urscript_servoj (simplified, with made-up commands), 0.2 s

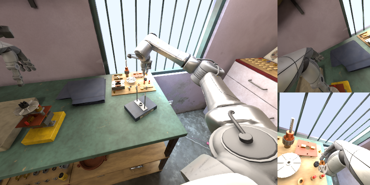R joints 61 60 -39 83 -139 95 -110, 728 -398 92, 3 -2 -100, 67 -74 3, 14, tips 16 36 134, 26 66 135, 7 65 135, -11 46 61. L joints 77 57 -44 115 66 -99 66, 658 190 276, 0 0 -100, -100 0 0, 104, tips 9 10 133, 25 -112 135, 6 -113 135, -11 -113 131. Torso joints 628. Base. Head -27 41. Camera 131 -40 496, 67 -35 -65, -46 -89 0
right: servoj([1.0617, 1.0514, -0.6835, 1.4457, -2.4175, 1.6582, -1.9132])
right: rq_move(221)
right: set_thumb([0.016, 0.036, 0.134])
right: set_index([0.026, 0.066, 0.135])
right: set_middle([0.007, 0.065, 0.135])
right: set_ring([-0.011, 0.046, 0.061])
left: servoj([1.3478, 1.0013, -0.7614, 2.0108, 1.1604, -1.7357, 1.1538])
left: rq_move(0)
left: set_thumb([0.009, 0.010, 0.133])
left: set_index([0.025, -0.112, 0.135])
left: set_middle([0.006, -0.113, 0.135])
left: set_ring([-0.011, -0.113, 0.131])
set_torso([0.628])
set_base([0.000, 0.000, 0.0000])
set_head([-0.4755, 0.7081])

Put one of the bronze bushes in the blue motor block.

right: servoj([1.0861, 1.0968, -0.7184, 1.6063, -2.3423, 1.7738, -1.7881])
right: rq_move(255)
right: set_thumb([0.016, 0.043, 0.132])
right: set_index([0.025, 0.062, 0.134])
right: set_middle([0.006, 0.062, 0.134])
right: set_ring([-0.011, 0.046, 0.060])
left: servoj([1.3393, 1.0019, -0.7643, 2.0172, 1.1526, -1.7309, 1.1571])
set_torso([0.633])
set_base([0.000, 0.000, -0.0001])
